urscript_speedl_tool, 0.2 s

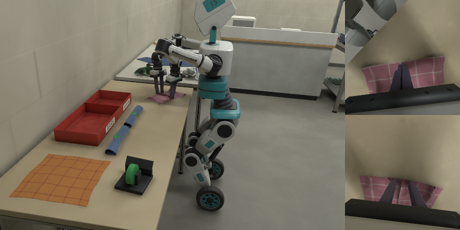R -57 751 2025, 11 99 -10, 67 0 74, 40. L 33 755 1944, -7 100 6, -67 0 -75, 2. Base. Camera 770, 2 42 91, 100 -5 0

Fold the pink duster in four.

speedl(in_tool([0.002, 0.001, -0.004, 0.02, -0.04, 0.00]), a=5) # right
rq_move(176) # right
speedl(in_tool([0.000, 0.000, 0.000, 0.00, 0.00, 0.00]), a=5) # left
rq_move(255) # left
set_base([0.000, 0.000, 0.00])
